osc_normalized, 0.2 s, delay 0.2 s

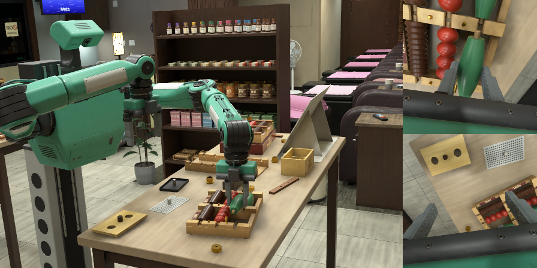R 489 -111 270, 0 0 -100, 0 100 0, 110. L 747 -17 81, -1 0 -100, 94 34 -1, 36. Base. Camera 1425 -1107 608, -57 78 -24, 81 58 -5

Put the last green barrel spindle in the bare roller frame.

[0.000, 0.000, 0.000, 0.000, 0.000, 0.000, -1.00, 0.000, 0.000, 0.000, 0.000, 0.000, 0.000, 1.00, 0.000, 0.000, 0.000]
